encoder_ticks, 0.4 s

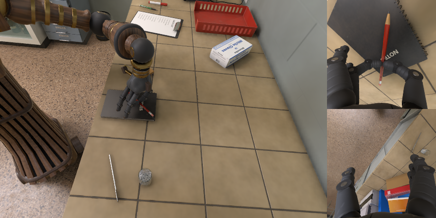R joints 112 -22 5 9 -115 -66, 662 22 373, 0 0 -100, 0 100 0, 126, tips 0 -75 145, 23 74 147, 0 74 147, -23 74 147. L joints 13 65 96 -106 100 104, 486 520 40, 7 -15 -99, -10 98 -16, 0, tips 0 12 129, 23 -80 144, 0 -6 131, -23 -79 145. Torso joints 720. Camera 879 289 636, -42 40 -81, 61 79 8
3328,1802,2100,2150,734,1297,126,0,-75,145,23,74,147,0,74,147,-23,74,147,2196,2784,3144,846,3190,3232,0,0,12,129,23,-80,144,0,-6,131,-23,-79,145,720

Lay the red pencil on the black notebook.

3326,1802,2103,2149,734,1298,126,0,-75,145,23,74,147,0,74,147,-23,74,147,2079,2861,3216,920,3090,3245,0,0,7,125,23,-78,145,0,2,126,-23,-78,145,720
